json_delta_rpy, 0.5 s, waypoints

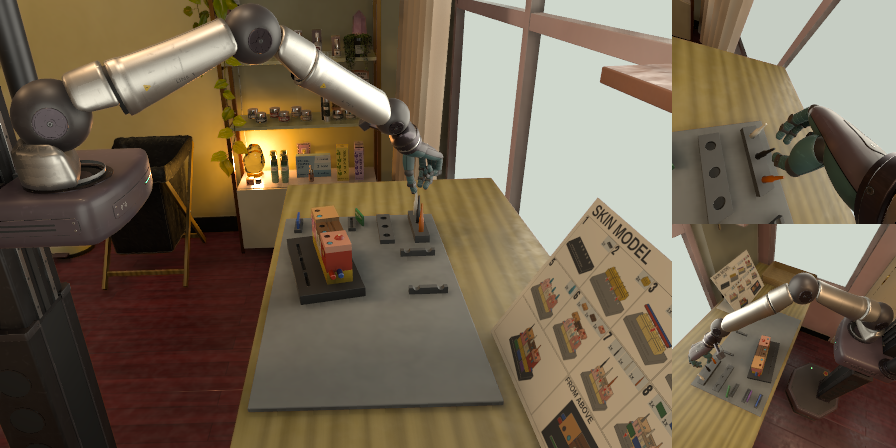R 708 373 130, 4 5 -100, 70 71 6, 20, tips 15 29 124, 24 64 125, 6 64 125, -10 40 66, -22 39 59. Base. Camera 516 -834 615, -1 90 -43, 100 -1 -4

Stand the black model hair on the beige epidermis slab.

{"arm": {"position": {"x": -0.3, "y": 1.2, "z": -49.4}, "rotation": {"roll": 0.2, "pitch": -0.5, "yaw": -0.8}, "thumb": {"thumb_x": 0.2, "thumb_y": 0.2, "thumb_z": 0.0}, "index": {"index_x": 0.0, "index_y": -0.1, "index_z": 0.0}, "middle": {"middle_x": 0.0, "middle_y": 0.1, "middle_z": 0.1}, "ring": {"ring_x": -0.1, "ring_y": 0.8, "ring_z": 0.4}, "little": {"little_x": 0.2, "little_y": 0.0, "little_z": 0.0}}, "base": {"forward": -0.1, "left": 0.0, "turn_left": 0.0}}
